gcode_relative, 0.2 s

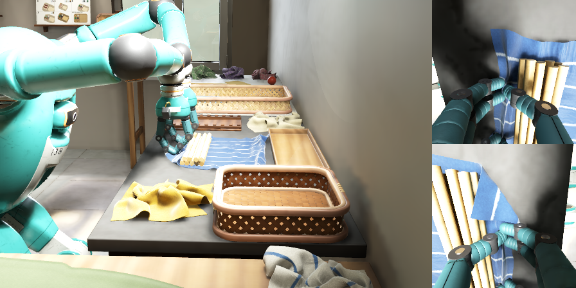R 447 -18 15, 2 0 -100, -100 6 -2, 0, tips 0 -3 142, 12 2 143, -12 7 144. L 455 93 18, 3 -1 -100, 100 -7 3, 0, tips 0 7 146, 12 -7 147, -12 -5 147. Base. Camera 609 -1269 391, -4 96 -27, 100 4 0

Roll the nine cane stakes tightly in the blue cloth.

T1 G91 G1 X0.9 Y0.1 Z3.1
T1 M100 (thumb) 0.0 1.2 -0.2
T2 G91 G1 X0.9 Y-0.1 Z2.7 A0.4 B0.4 C-0.1 S0.0
